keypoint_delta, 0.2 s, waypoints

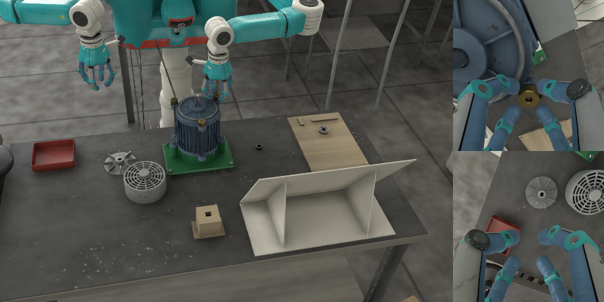R -336 817 1141, 0 100 0, -10 0 -100, 30, tips 0 -22 123, 22 0 123, 0 22 123, -22 0 123. L 3 896 1205, 0 100 0, -52 -1 85, 30, tips 0 21 123, 22 0 123, 0 -22 123, -22 0 123. Base. Camera 1118, 2 69 73, 100 -4 0

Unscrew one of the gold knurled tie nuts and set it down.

R500500500500500504499500495t500499500i501500500m500500500r499500500 L500500500522501507476501492t500499500i500500499m500500500r500500500
